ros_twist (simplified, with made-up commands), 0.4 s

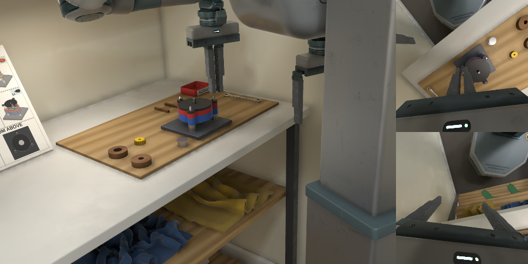R 415 -317 32, 0 0 -100, 0 100 0, 128. L 550 -80 117, -1 0 -100, 8 100 0, 9. Base. Camera -481 467 486, 83 -39 -39, -45 -89 -7

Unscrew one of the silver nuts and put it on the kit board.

right_twist: {linear: {x: 0.000, y: 0.000, z: 0.000}, angular: {x: 0.00, y: 0.00, z: 0.00}}
right_gripper: {position: 0.128}
left_twist: {linear: {x: 0.018, y: -0.100, z: -0.056}, angular: {x: -0.01, y: -0.01, z: -1.70}}
left_gripper: {position: 0.006}
cmd_vel: {linear: {x: 0.000, y: 0.000}, angular: {z: 0.000}}
